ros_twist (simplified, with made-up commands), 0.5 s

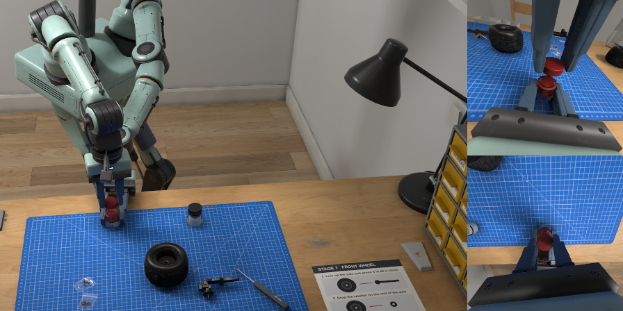R 425 -474 833, 0 0 -100, -59 -81 0, 32. L 423 -469 771, 58 -74 -34, -79 -62 0, 33. Camera 1289 -1287 1798, -45 68 -58, 81 58 5

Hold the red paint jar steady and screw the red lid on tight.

right_twist: {linear: {x: 0.000, y: 0.000, z: -0.012}, angular: {x: 0.00, y: 0.00, z: 0.03}}
right_gripper: {position: 0.024}
left_twist: {linear: {x: 0.000, y: 0.000, z: 0.000}, angular: {x: 0.00, y: 0.00, z: 0.00}}
left_gripper: {position: 0.025}
